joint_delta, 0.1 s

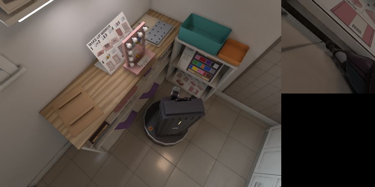R joints 4 38 -44 47 113 42 -29, 387 -456 -43, 41 -28 -87, 65 -58 49, 25, tips 47 87 63, 23 121 81, 3 128 85, -15 122 82, -33 102 73. Torso joints 32. Base. Camera -403 258 1817, 43 0 -90, -7 -100 -4

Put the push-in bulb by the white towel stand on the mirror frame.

R495495504510504513488500t500500499i500501499r500500500l499502497
